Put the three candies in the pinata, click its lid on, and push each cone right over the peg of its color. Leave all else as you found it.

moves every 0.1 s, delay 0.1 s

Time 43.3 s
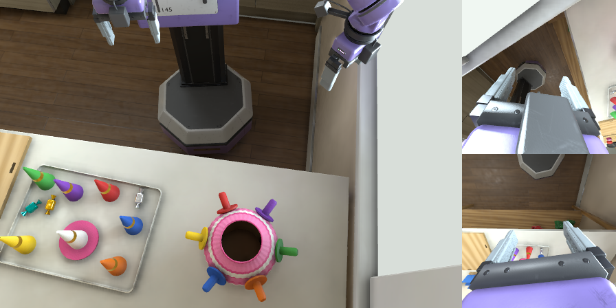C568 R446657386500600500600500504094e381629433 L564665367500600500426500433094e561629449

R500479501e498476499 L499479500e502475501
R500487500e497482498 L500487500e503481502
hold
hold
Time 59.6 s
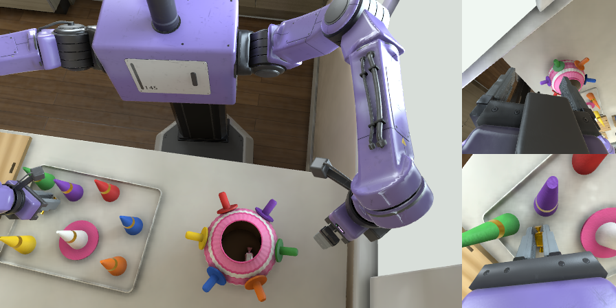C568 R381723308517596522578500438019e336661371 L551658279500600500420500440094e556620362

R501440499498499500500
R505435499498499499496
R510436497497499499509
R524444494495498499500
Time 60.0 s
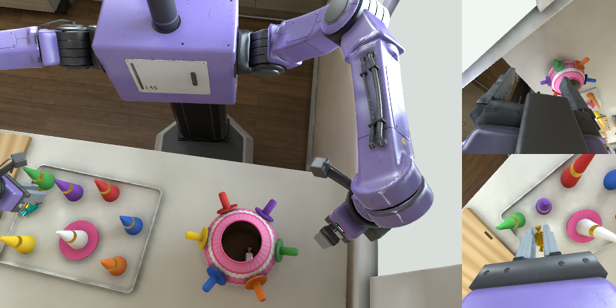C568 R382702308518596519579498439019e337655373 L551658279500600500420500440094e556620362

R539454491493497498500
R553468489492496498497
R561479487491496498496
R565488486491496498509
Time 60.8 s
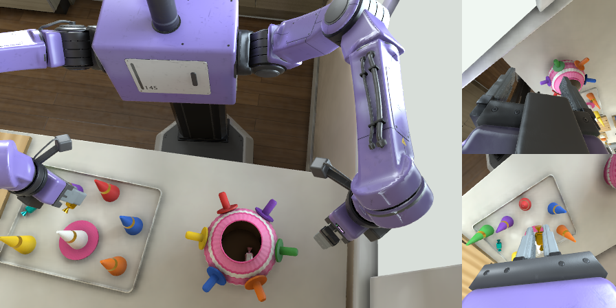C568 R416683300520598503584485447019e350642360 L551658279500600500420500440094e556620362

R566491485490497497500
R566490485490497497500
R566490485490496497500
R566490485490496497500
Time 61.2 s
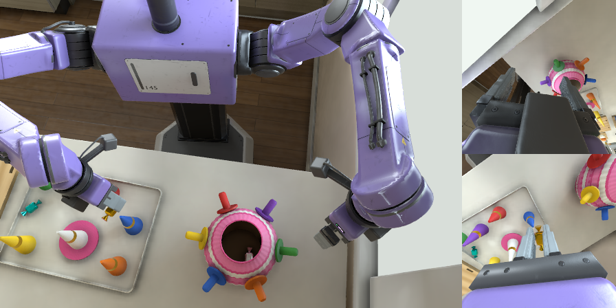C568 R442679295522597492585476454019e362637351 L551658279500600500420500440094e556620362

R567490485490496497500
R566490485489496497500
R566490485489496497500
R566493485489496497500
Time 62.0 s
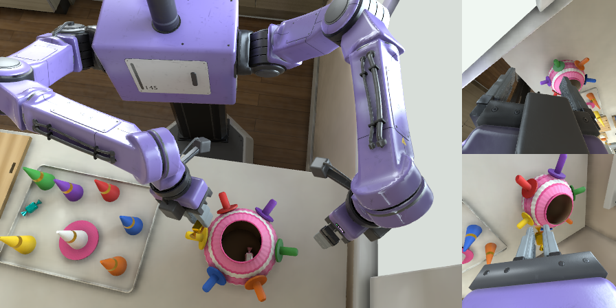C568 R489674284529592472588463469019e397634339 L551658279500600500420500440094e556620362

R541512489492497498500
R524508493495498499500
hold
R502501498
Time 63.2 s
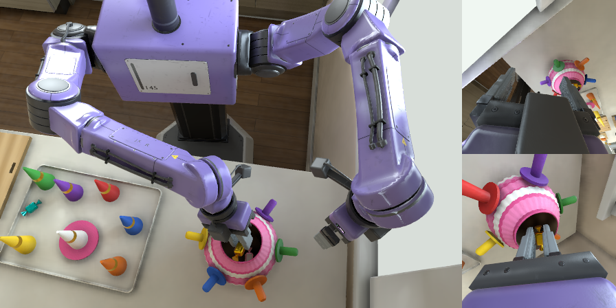C568 R507691275530589466588460475020e416644335 L552659279500600500420500440094e556620362

R506521493
hold
hold
R499497501
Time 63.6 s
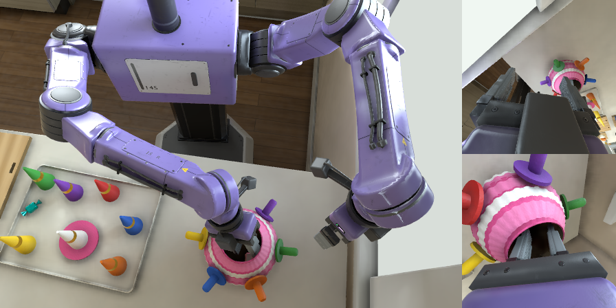C568 R510698272530589465588460476034e420649333 L552658279500600500420500440094e556620362

R495485505
R490471511
R483457517
R475453521501501500500
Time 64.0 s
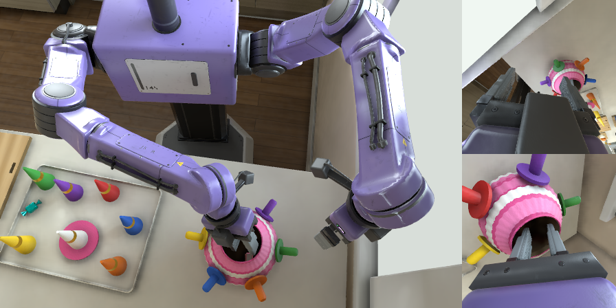C568 R508692275531588465588460476034e418647334 L552659279500600500420500440094e556620362

R461463521504503500500
R448479518506504500500
R438494515508505500500
R434502513509506501500
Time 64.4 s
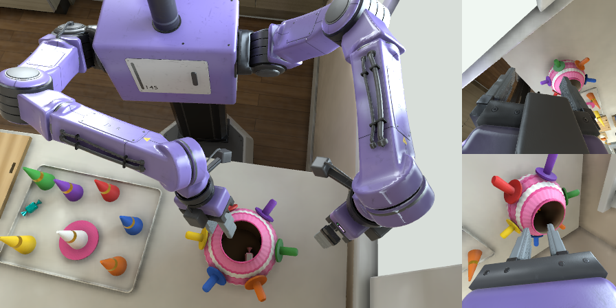C568 R494680281530590467587460471034e405638337 L552658280500600500420500440094e556620362

R433505513509506501500
R434506513509506501500e446498514
R434506513509506501500
R434506513510506501500
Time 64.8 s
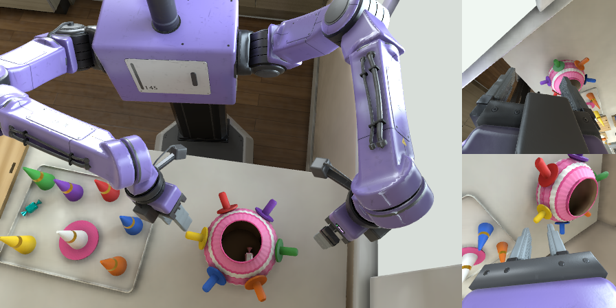C568 R471682286528593474585464461034e384637340 L551658279500600500420500440094e556620362

R434506513510506501500
R433506513510506501500
R433506513509506501500
R434505513509506501500
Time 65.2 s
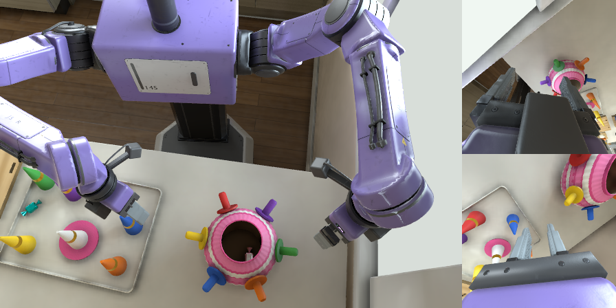C568 R447684290526595483582469451034e367639347 L551658279500600500420500440094e557620362

R434505513509506501500
R434505513510506502497
R434506513510506502500
R434506513510506501500
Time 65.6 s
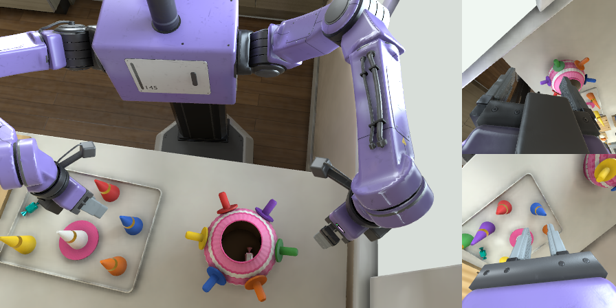C568 R424685295524597491578475443031e352643356 L551658279500600500420500440094e557620362

R434506513509506501500
R434505513509506501500
R434506513509506502500
R435508513509506501500
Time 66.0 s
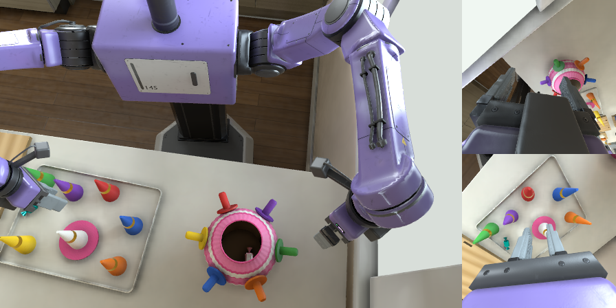C568 R401687299523597499574482435031e343648367 L551658279500600500420500440094e557620362

R436514512510507502500
R439522512510507502500
R449535510510507503500
R460545509509506503500
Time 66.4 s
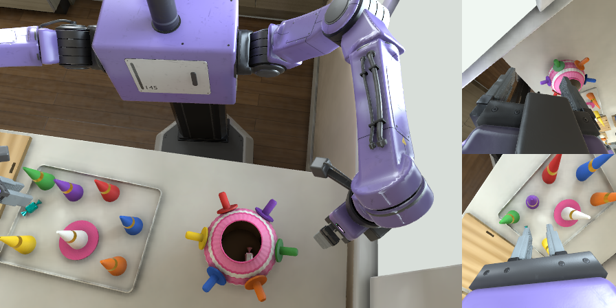C568 R379692304522597508568490427031e337653375 L551658279500600500420500440094e557620362

R472547506508505503500
R481540504506504502500
R490524502
R496511501
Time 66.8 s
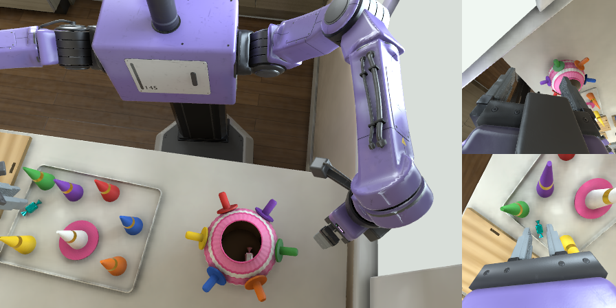C568 R370708306521597515564499423031e334659377 L551658279500600500420500440094e557620362

R499502501
hold
hold
R499515499501496500500
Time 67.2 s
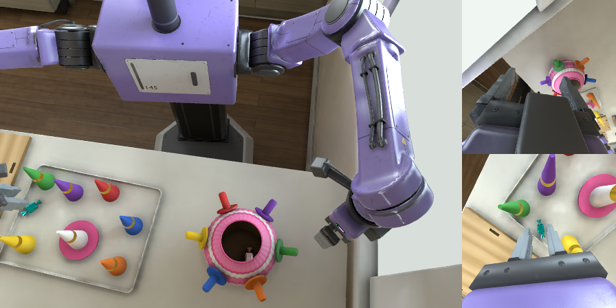C568 R369709306520597516564499423031e334660378 L551658279500600500420500440094e556620362

R498530498501493501500
R498541498501493501500
R499538499
R503525499500499500500
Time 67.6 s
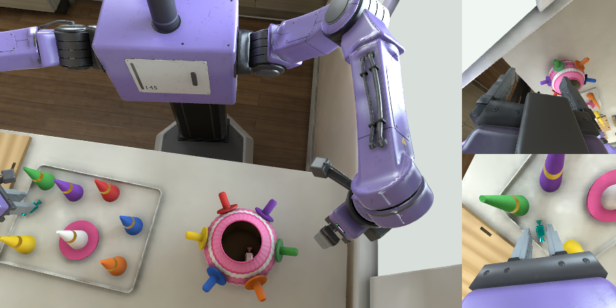C568 R368719305518597518569501427031e334661376 L551658279500600500420500440094e556620362

R505513499500500500497
R505507499500500500496
R503508500
hold
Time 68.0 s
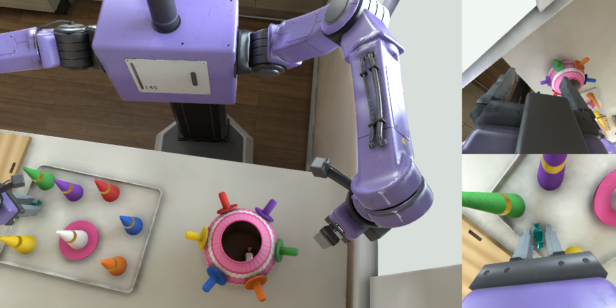C568 R370724305518597518569501428027e334662374 L551658279500600500420500440094e556620362

hold
R500501500
R500500500500500500497
R500500500500500500496
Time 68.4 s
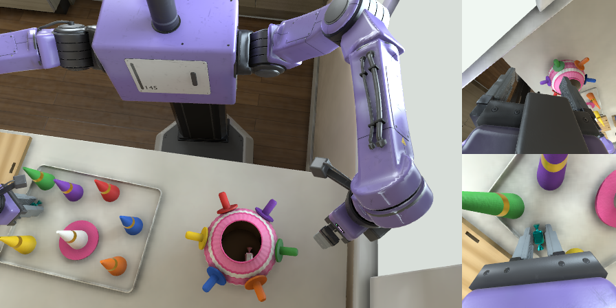C568 R370726305518597518569501427027e334663374 L551658279500600500420500440094e556620362

hold
R500500500500500500497
hold
R500500500500500500497
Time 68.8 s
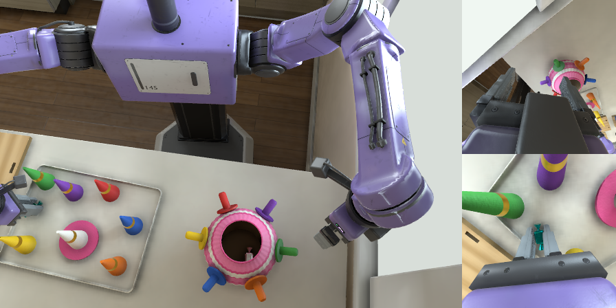C568 R370726305518597519569501427020e334663374 L551658279500600500420500440094e556620362

hold
hold
R500497500500500500496
R500484500499500500509
R500467500
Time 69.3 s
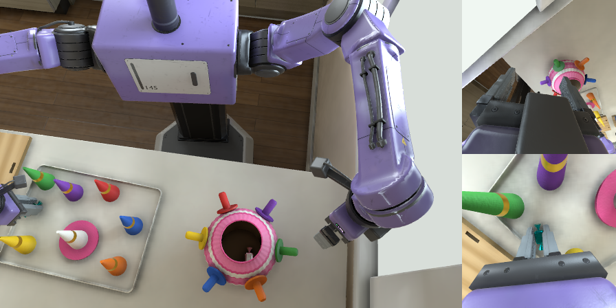C568 R370725305518597519569501427019e334663374 L551658279500600500420500440094e556620362

R501450500
R502439499499501499500
R505435498498501499500
R510436498498501499500
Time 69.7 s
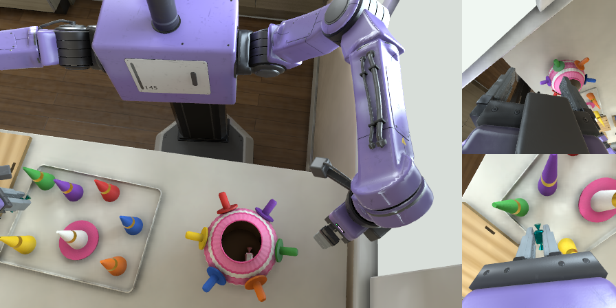C568 R370708305519597516568499427019e335659376 L551658279500600500420500440094e556620362

R524444496497500499500
R538454493495501499500
R553469490494501499500
R561480489493501498500
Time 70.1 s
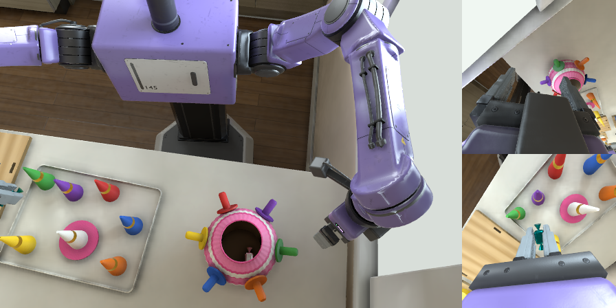C568 R379689303520597512568495427019e338651374 L551658279500600500420500440094e556620362

R565488489493501497500
R565491489493502497500
R566492489493502497500
R566492488492502497500
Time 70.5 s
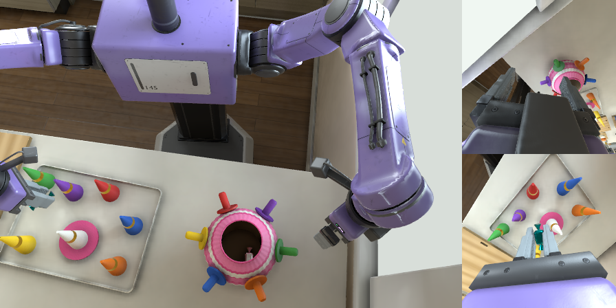C568 R399684300522598505567489426019e344646367 L551658279500600500420500440094e556620362

R566491488492501497500e524492473
R566492488492501497500
R566491488492501497500
R566491488492502497500
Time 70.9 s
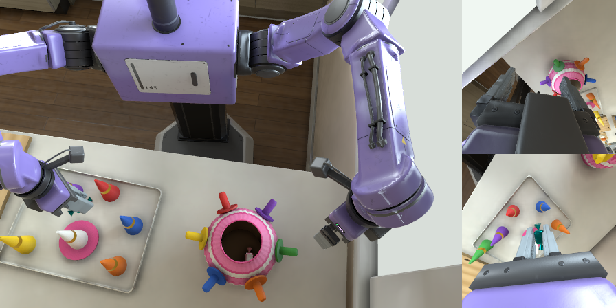C568 R422681295524597496565481427019e352642358 L551658279500600500420500440094e556620362

R566491488492502497500
R566491488493502497500
R566491488493501497500
R566491488492501497500
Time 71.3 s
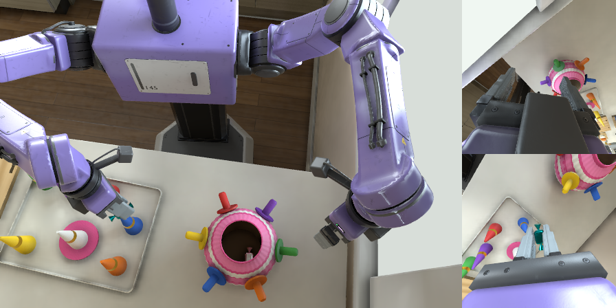C568 R445678291526596487563473427019e365638349 L551658279500600500420500440094e556620362

R566491488492502498500
R566492488492502498500
R566493487492502497500
R566497486492501497500
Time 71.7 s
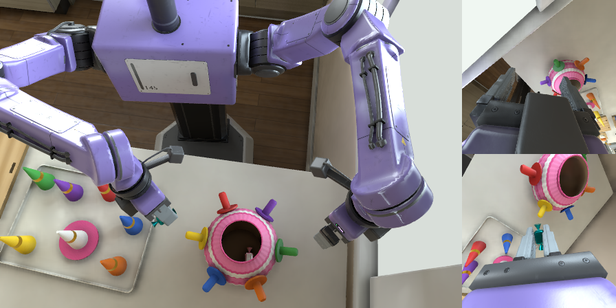C568 R472674287528593477561465429019e382635342 L551658279500600500420500440094e556620362

R565503486492501497500
R562509486492501498500
R553513488493501498500
R541512490494501498500
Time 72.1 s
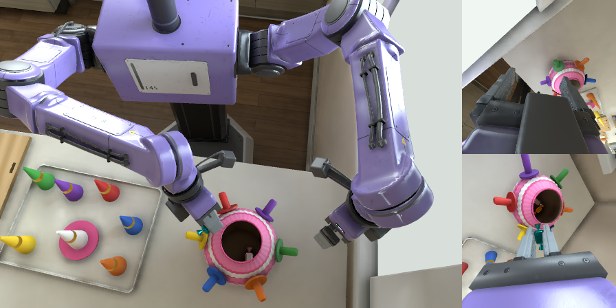C568 R492675283529591470559458431019e402635338 L551658279500600500420500440094e556620362

R524508493
R510504496
hold
hold
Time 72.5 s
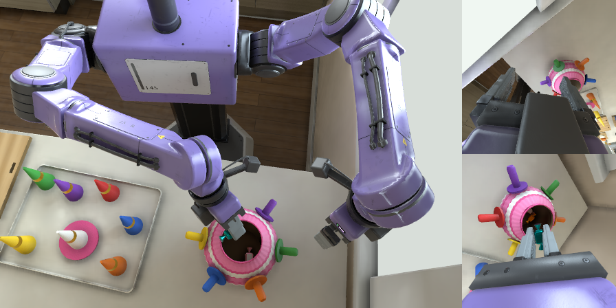C568 R503678280531589465558454433019e412638337 L552658279500600500420500440094e556620362

hold
R505512495
R510526489
R514538485
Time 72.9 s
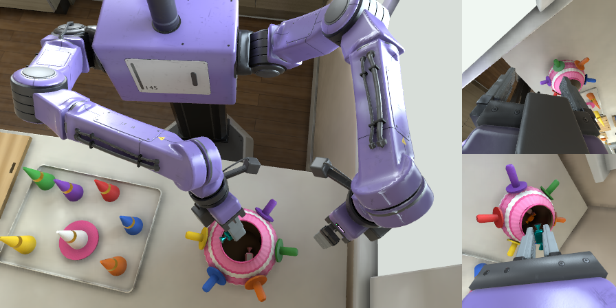C568 R504680279531589465558454433019e412639337 L551658280500600500420500440094e556620362

R515541483
R513539485
R510532488499500500515
R506520493
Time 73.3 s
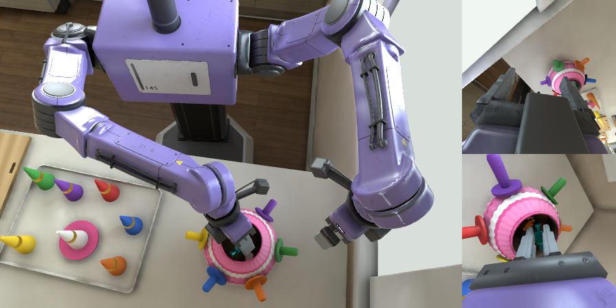C568 R509694274531589466558454433022e418646334 L552659279500600500420500440094e556620362

hold
hold
R499497501
R495485505
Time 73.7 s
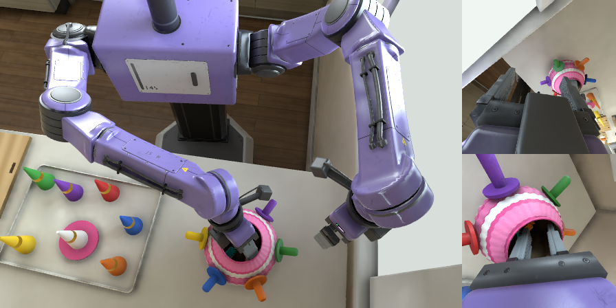C568 R510698272530589465558453433034e420649333 L551658279500600500420500440094e556620362

R489470511
R481456517501501499500e478471510
R473452521502501499503
R459463517505503498500
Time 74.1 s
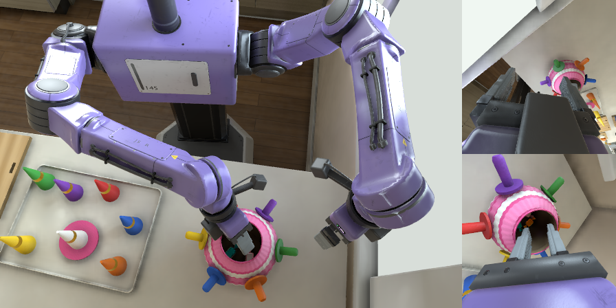C568 R505687276531588465558453433034e416644335 L552659279500600500420500440094e556620362

R446480511509504497503
R436496505512506496500
R433503503513506495503
R432506503513507495500
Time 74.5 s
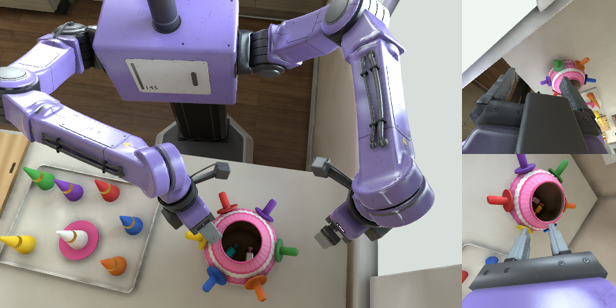C568 R487680280533590472552458426043e399638337 L552658279500600500420500440094e556620362

R433506503513507496503
R433505504513507496500
R433505503513506496503
R432506503513506495500
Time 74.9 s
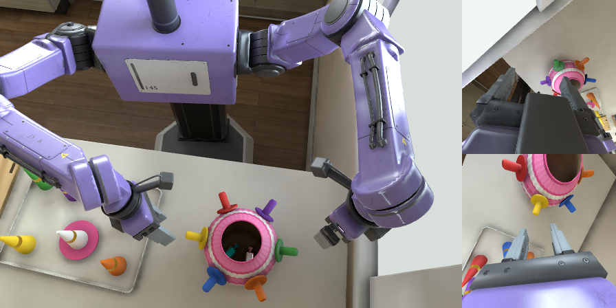C568 R464682281537591482543467416049e378641339 L552658279500600500420500440094e556620362

R432506502513506495503
R432506503513507495500
R433505503513507496500
R433506503513507496500
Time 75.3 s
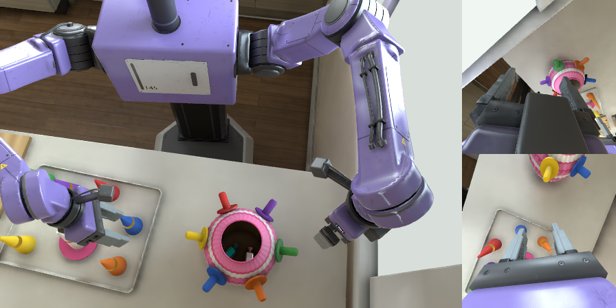C568 R440684282542591493534477409052e362647345 L551658279500600500420500440094e556620362

R433507502513506496504
R434510502513506496500
R437515502513506496500
R449520502512506497500
